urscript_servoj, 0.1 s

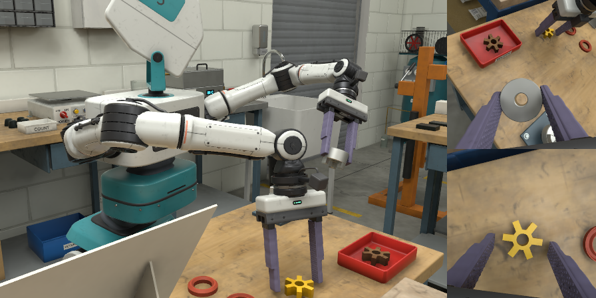R joints 110 26 -114 73 -82 79 -100, 606 -215 20, 19 -15 -97, -59 -81 0, 80. L joints -59 136 71 81 140 -66 -9, 553 127 180, 16 -64 -75, -66 -63 40, 57. Torso joints 245. Base. Camera 895 -916 473, -53 81 -25, 84 55 1
servoj([1.9188, 0.4572, -1.9944, 1.2809, -1.4372, 1.3755, -1.7401]) # right
rq_move(95) # right
servoj([-1.0335, 2.3705, 1.2359, 1.4103, 2.4398, -1.1547, -0.1577]) # left
rq_move(141) # left
set_torso([0.245])
set_base([0.000, 0.000, 0.0000])

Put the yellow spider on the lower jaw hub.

servoj([1.9156, 0.4582, -1.9953, 1.2837, -1.4405, 1.3713, -1.7377]) # right
servoj([-1.0331, 2.3694, 1.2364, 1.4108, 2.4404, -1.1548, -0.1580]) # left
rq_move(162) # left
set_base([0.000, 0.000, -0.0002])
